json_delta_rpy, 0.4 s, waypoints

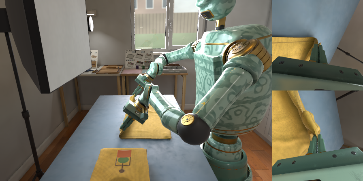R 490 -198 109, 63 -1 -78, 77 -15 62, 4. L 531 120 55, 61 1 -79, 79 1 61, 3. Base. Camera 439 844 461, 4 -95 -30, -100 -3 -2

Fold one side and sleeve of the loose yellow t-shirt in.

{"right": {"position": {"x": 56.2, "y": -1.0, "z": 10.8}, "rotation": {"roll": -5.3, "pitch": 4.4, "yaw": 7.2}, "grip": 0.05}, "left": {"position": {"x": 17.7, "y": -0.6, "z": 3.1}, "rotation": {"roll": -0.1, "pitch": 5.2, "yaw": 0.0}, "grip": 0.00}}
